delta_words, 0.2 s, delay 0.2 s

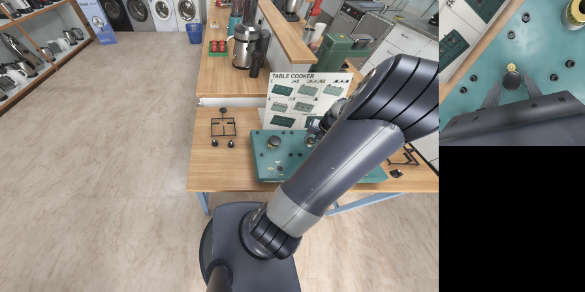R 445 555 425, 10 98 19, 87 0 -50, 49. Base. Head 0 55. Camera 656, 0 82 57, 100 0 0

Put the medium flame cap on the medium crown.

R left 4 up 19 away 1 tipaway 0 open 16 B500500500 E500500
